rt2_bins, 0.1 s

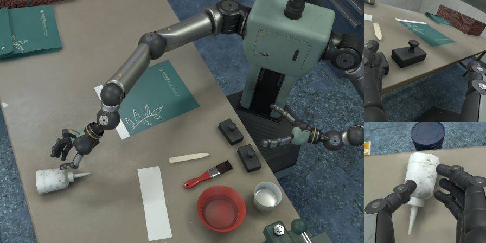R 825 -575 107, 58 -53 -61, -69 -72 -3, 34, tips 0 -23 145, 23 25 147, 0 29 147, -23 20 147. L 397 53 94, 6 -100 -7, -96 -7 26, 126, tips 0 76 145, 23 -74 147, 0 -74 147, -23 -74 147. Camera 1350 3 1425, -53 -16 -83, -36 93 5

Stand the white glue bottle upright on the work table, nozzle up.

0 128 128 128 128 128 128 206 128 129 128 128 127 128 128 126 128 128 127 128 128 128 128 128 128 128 0 128 128 128 128 128 128 128 128 128 128 128 128
